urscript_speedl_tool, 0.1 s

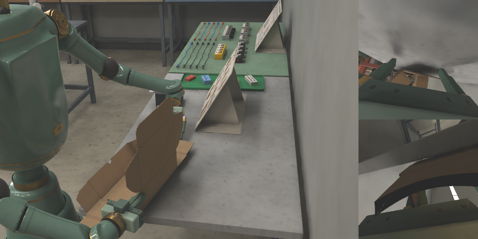R -146 742 966, 46 2 89, -89 -3 46, 3. L -84 780 1407, -18 63 -75, 97 1 -22, 110. Base. Camera 805, -2 45 89, 100 4 0

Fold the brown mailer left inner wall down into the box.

speedl(in_tool([0.000, 0.000, 0.000, 0.00, 0.00, 0.00]), a=5) # right
rq_move(255) # right
speedl(in_tool([-0.062, -0.042, 0.082, 0.00, 0.00, 0.00]), a=5) # left
rq_move(0) # left
set_base([0.000, 0.000, 0.00])
